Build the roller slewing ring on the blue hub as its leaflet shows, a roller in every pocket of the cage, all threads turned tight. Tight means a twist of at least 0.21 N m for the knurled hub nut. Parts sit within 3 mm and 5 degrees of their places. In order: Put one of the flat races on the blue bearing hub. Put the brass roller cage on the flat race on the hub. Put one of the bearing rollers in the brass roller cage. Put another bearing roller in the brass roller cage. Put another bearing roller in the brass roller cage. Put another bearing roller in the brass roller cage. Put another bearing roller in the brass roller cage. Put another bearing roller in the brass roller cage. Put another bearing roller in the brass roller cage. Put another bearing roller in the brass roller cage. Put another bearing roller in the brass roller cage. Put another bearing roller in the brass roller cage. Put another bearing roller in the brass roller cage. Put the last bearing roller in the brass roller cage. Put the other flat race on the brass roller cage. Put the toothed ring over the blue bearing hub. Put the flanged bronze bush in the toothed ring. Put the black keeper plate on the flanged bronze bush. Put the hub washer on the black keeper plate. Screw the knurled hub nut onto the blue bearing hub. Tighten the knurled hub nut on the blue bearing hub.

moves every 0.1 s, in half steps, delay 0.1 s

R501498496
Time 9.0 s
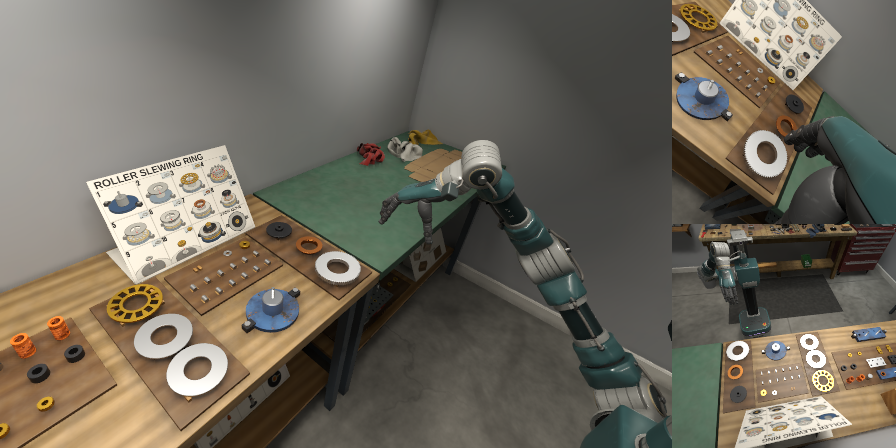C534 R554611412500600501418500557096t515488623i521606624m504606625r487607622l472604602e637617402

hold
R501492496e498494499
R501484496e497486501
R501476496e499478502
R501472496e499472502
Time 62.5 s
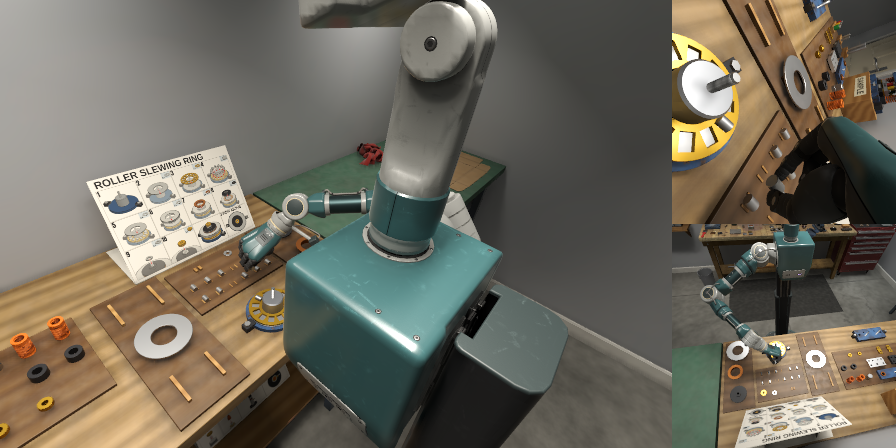C534 R464667428466591523445500417003t515534625i516559626m507544568r490541560l478540554e572603436

R578474426495488490500t501506498i500494498e556462495
R576474426494488492500m500500499e555464492
R573480429494488492500e551466491
R567494435494490492500e545474489
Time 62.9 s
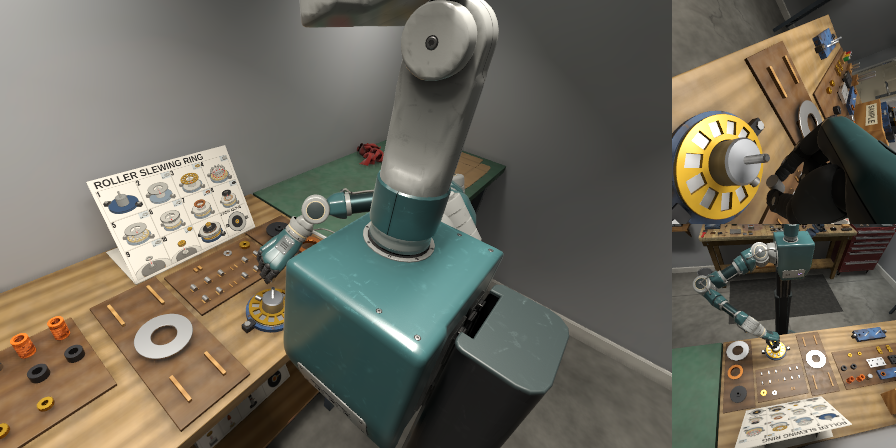C534 R480662413469594517452500412003t515534624i516559625m507544567r490541560l478540554e583595434

R546530454496492494500e524494491
R524564476497496497500t501504499i501496499
R507574490
R501562496m500499501
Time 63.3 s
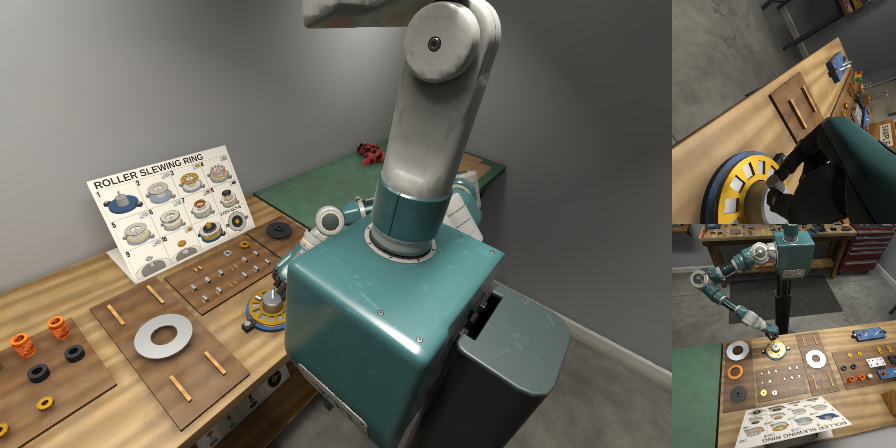C534 R489670405472595513456499410003t515534624i516559626m507544567r490541560l478540554e585597433

R501534496
hold
R501500496
hold
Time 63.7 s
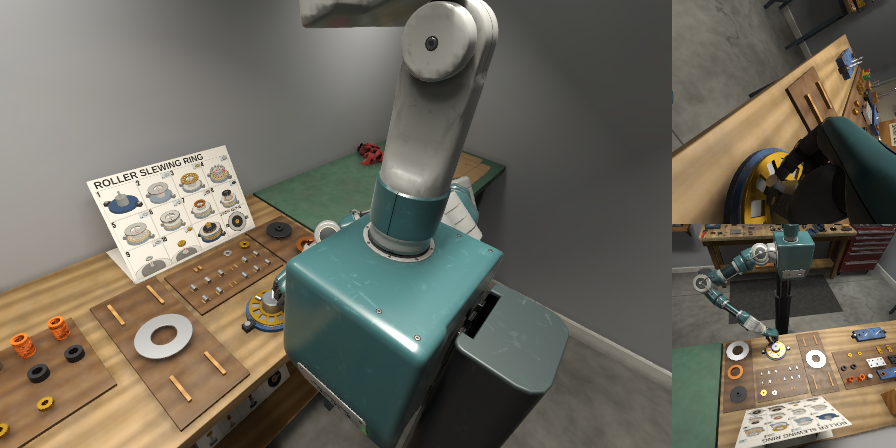C534 R489676405472595513456499410002t515534624i516559626m507543568r490541560l478540554e585599432

hold
R499506496501502503500
R501512496503502503500
R502512494501502503500
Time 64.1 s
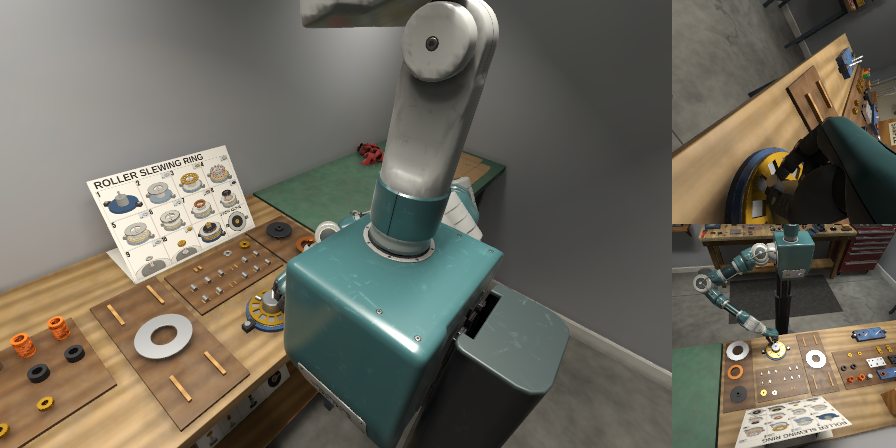C534 R489677405471595514455499411002t515534624i516559626m507543568r490541560l478540554e585600432

R501508496
R496504499
R496502501501500503500
R499500497506500508500
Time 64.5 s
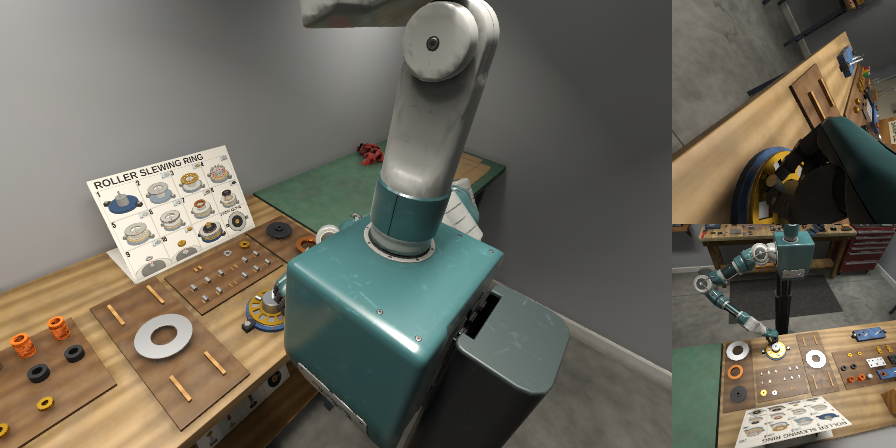C534 R488679405470594514455499411002t515534624i516559626m507543568r490541560l478540554e585600432

R504502495510500516500
R506502494510500520500
R506502496510500520500
R503502497506500513500
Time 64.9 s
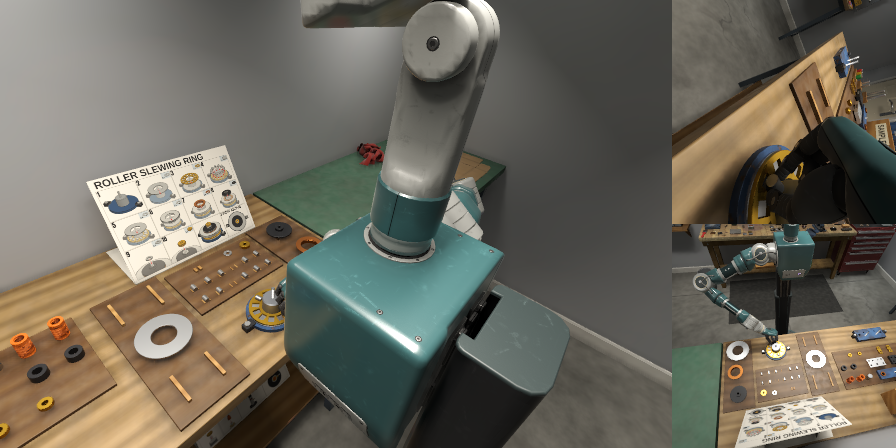C534 R489679405459589520455499411002t515534624i516559626m507543568r490541560l478540554e589599430

hold
hold
Rt499503499r500500501
Rt500501500i500499500r500500501
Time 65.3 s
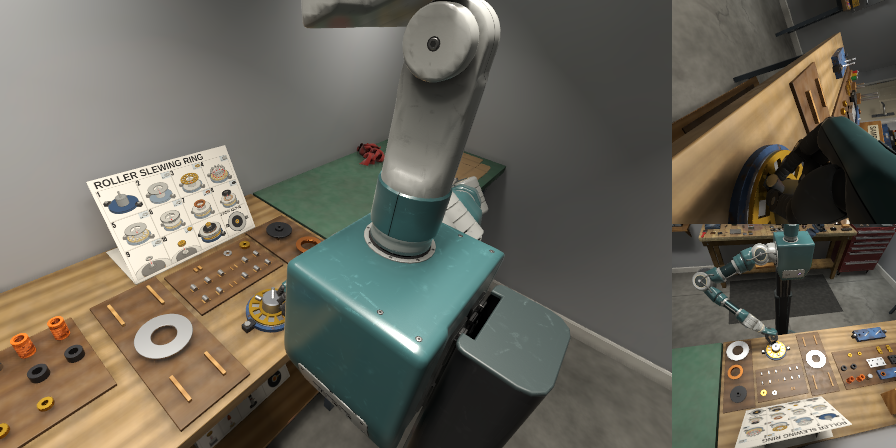C534 R489679405457588521455499411002t515534624i516559626m507543568r490541560l478540554e589598430

Rt500499500i500501500r500500499
Ri500502500r500500499
Rt501498500i500503500
Rt500498500i499503500
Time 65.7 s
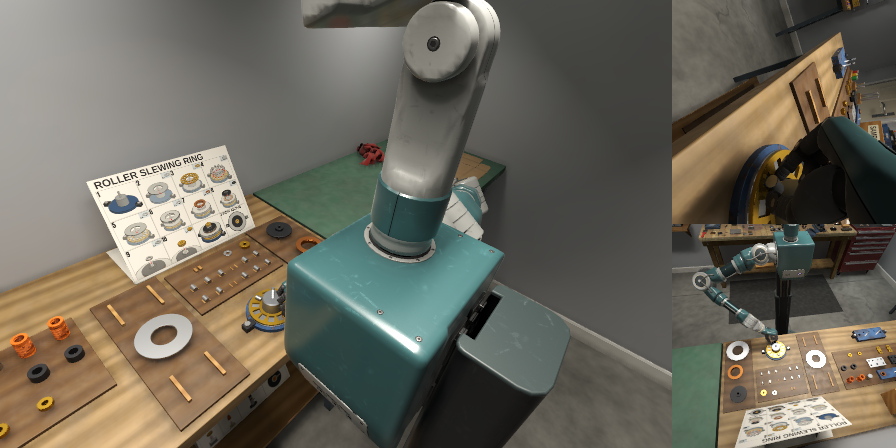C534 R489679405457588521455499411005t515532624i516560625m507543568r490541560l478540554e589598430

Rt500497500i499505500
Ri499505500
R499500496
Rm500500502r500500502l500500502
